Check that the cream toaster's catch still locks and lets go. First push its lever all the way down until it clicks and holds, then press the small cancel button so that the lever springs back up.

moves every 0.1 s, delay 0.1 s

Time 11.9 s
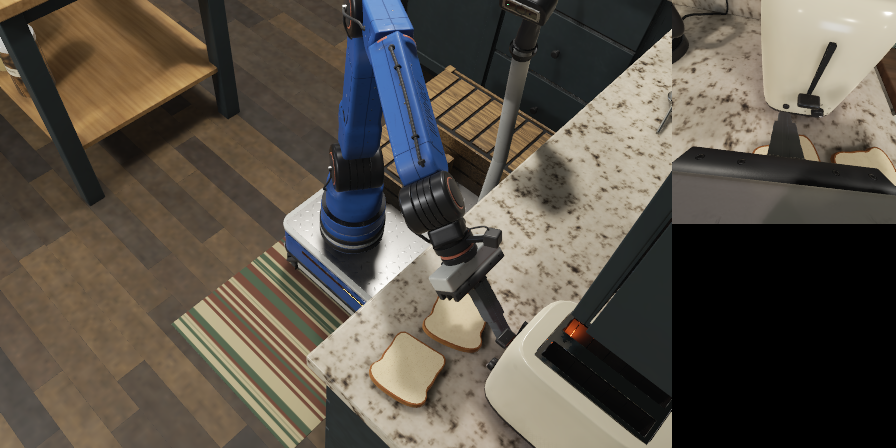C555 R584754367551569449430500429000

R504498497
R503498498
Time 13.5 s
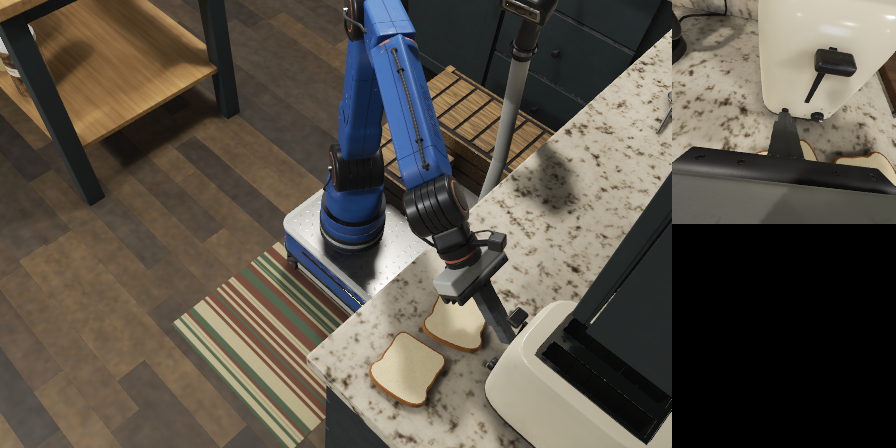C555 R585754366551569449430500429000

R480490521500500500540
R477481523500500500540
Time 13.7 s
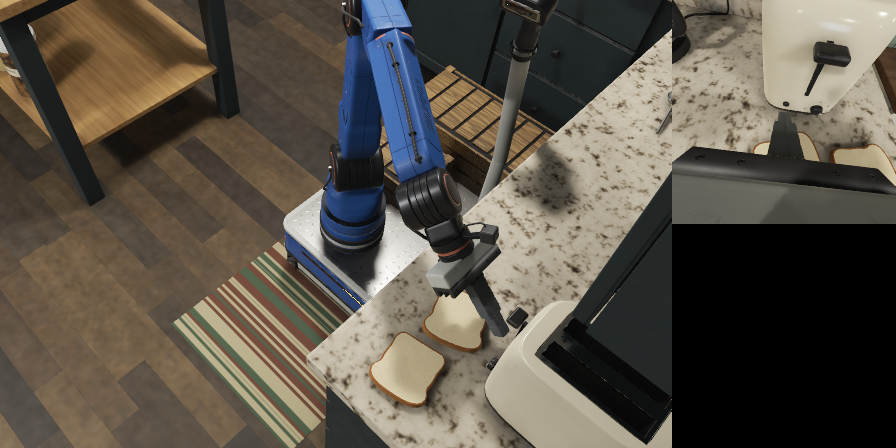C555 R581753370551569449430500429000

R478471523500500500540
R481463520500500500540
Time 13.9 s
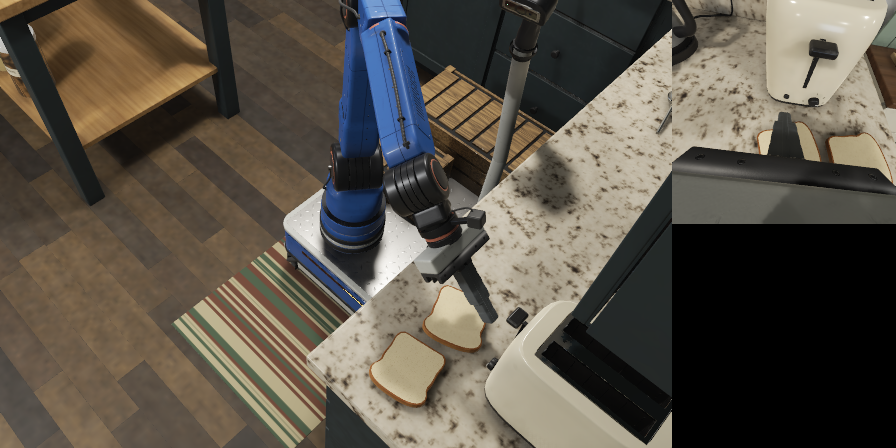C555 R576748374552568449430500429009

R485459516500500500540
R487459514500500500540
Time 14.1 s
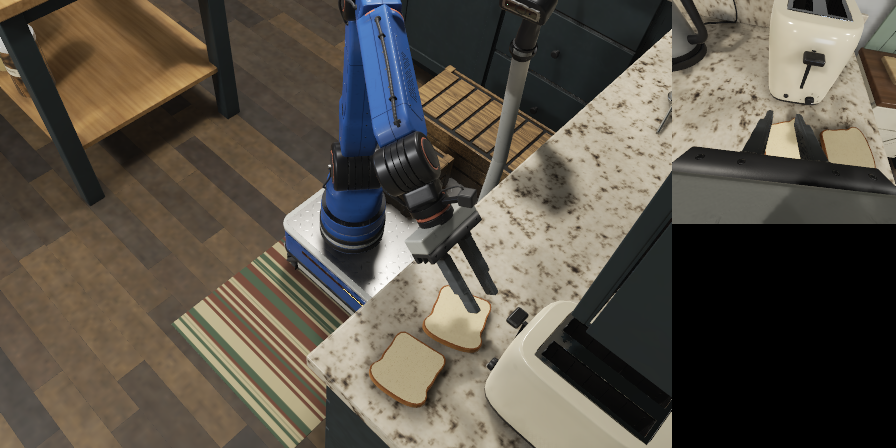C555 R572740378552568448430500429054

R487458514500501500540
R488462512500501501540
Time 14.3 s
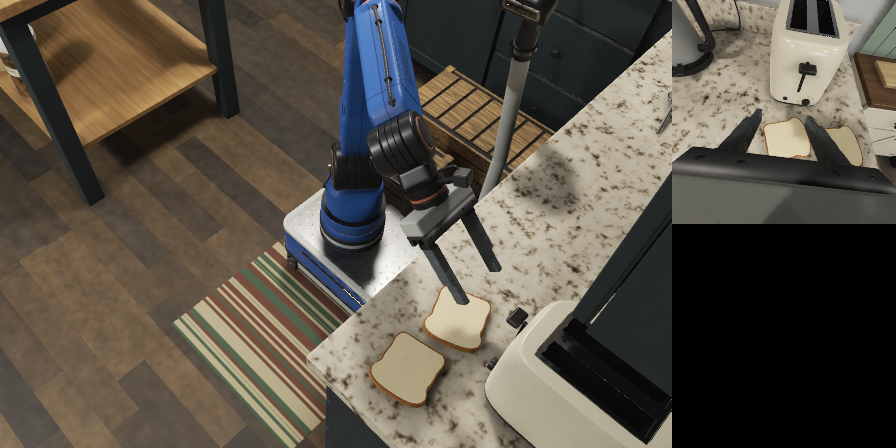C555 R569731381552568448429500429094

R491468510500500500524
R494476507
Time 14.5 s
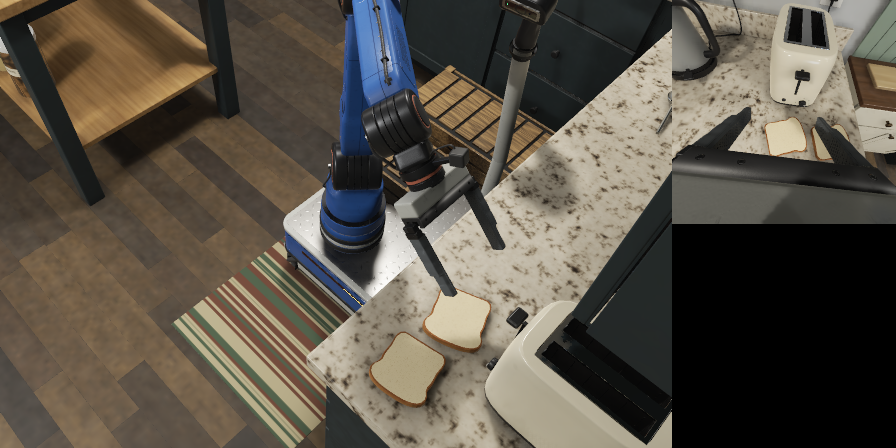C555 R566723384551568448429500430128

R496484505500500500500
R499492503
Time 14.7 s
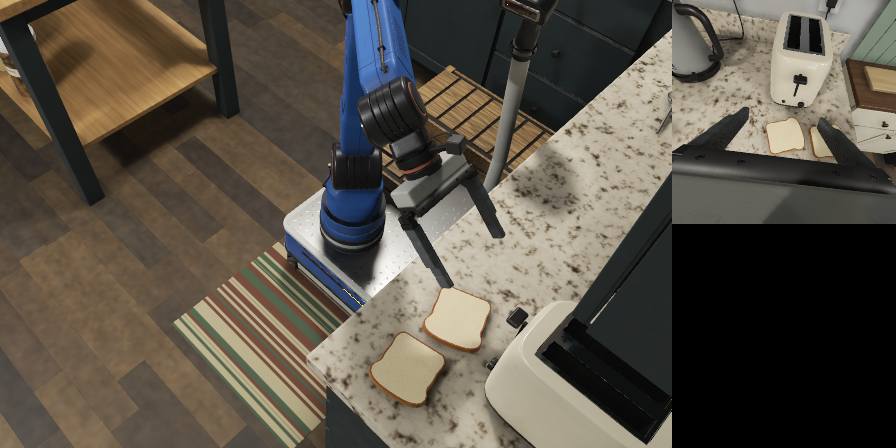C555 R565719385552568448429500429128

hold
hold
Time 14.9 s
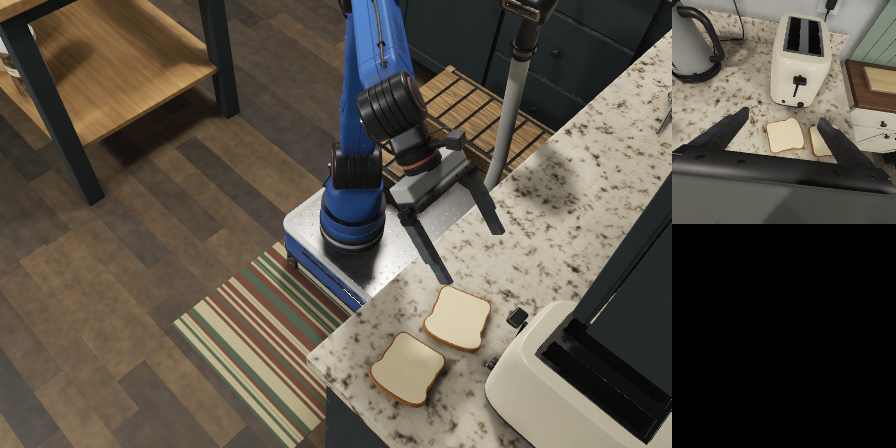C555 R565718386551568448429500430128

hold
hold
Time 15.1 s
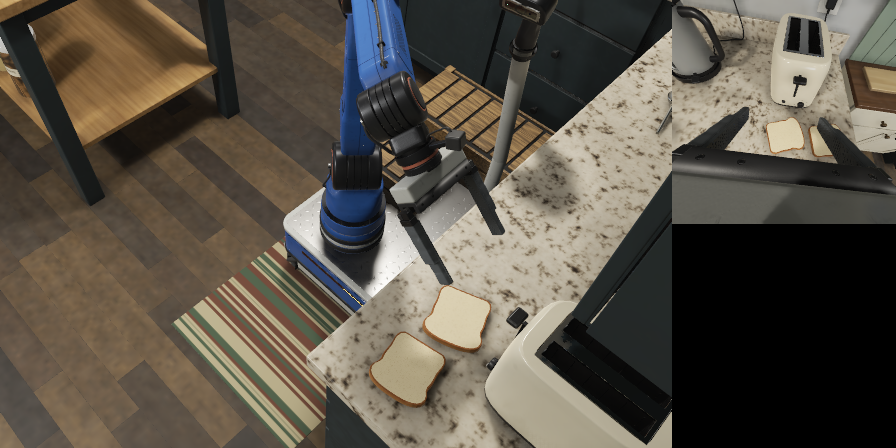C555 R565718386551568448429500429128

hold
hold
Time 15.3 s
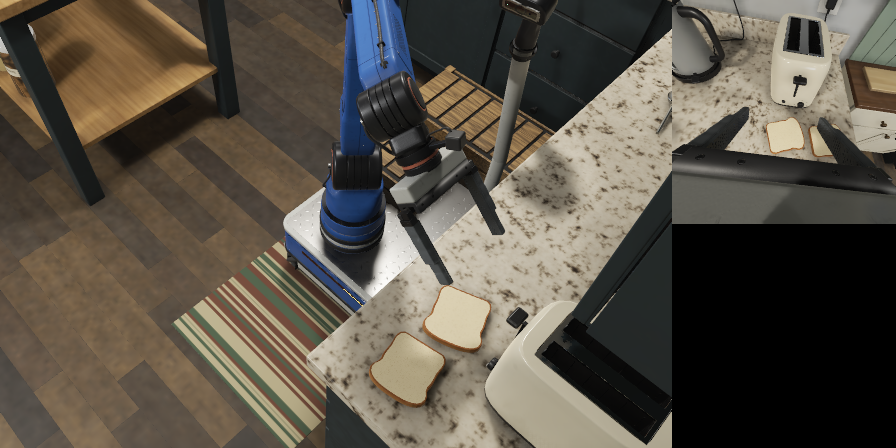C555 R565718386551568448429500429128

hold
hold
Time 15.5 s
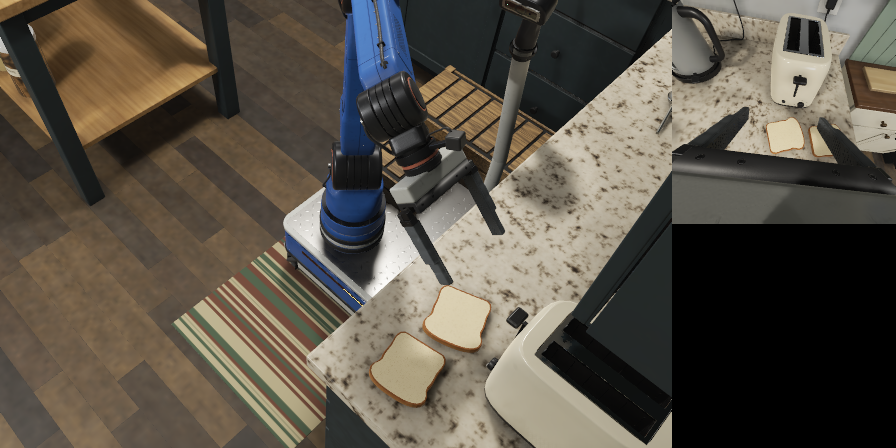C555 R565718386551568448429500429128

done
